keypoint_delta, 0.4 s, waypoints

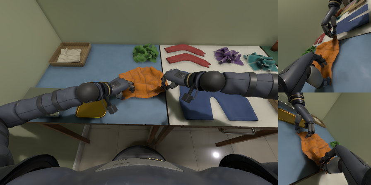R 129 464 334, -18 97 18, -68 -26 69, 0, tips 15 39 125, 25 49 125, 7 51 127, -10 43 56, -22 42 51. L -60 494 308, 18 97 18, -69 26 -68, 39, tips 14 -20 124, 24 -74 125, 6 -74 125, -10 -40 66, -21 -39 59. Base. Head 0 57. Camera 516, 0 84 54, 100 0 0

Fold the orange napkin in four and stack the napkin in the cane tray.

R501499500t502520493i496491496m499490494r500500500l501499500 L500502489496501496503498503t502505501i500500500m500499500r500500500l500500500 B500500500 E500498
